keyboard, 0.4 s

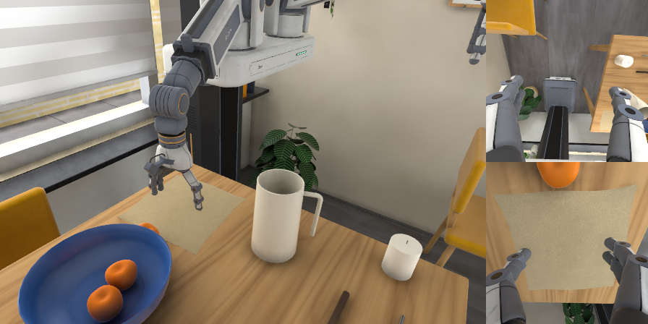R -149 464 625, -1 100 1, -88 -1 48, 112, tips 0 -65 145, 12 64 146, -12 64 146. L 529 117 727, 0 100 0, -57 0 -82, 126, tips 0 75 145, 12 -74 147, -12 -74 147. Camera 1243, 2 50 87, 100 -3 0

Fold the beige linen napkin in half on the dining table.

R> d2 f29 w1
